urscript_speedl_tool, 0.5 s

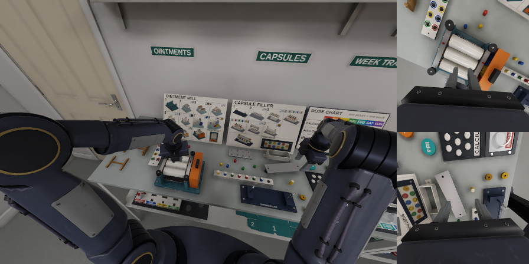R 492 564 369, -1 100 -1, -18 -1 -98, 58. L -101 537 373, -3 98 18, 98 0 18, 22. Base. Camera 706, 0 69 72, 100 0 0

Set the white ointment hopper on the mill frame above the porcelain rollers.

speedl(in_tool([-0.042, -0.219, 0.088, 0.01, 0.01, 0.00]), a=5) # right
rq_move(121) # right
speedl(in_tool([0.051, -0.273, 0.001, 0.12, -0.20, -1.07]), a=5) # left
rq_move(203) # left
set_base([0.000, 0.000, 0.000])
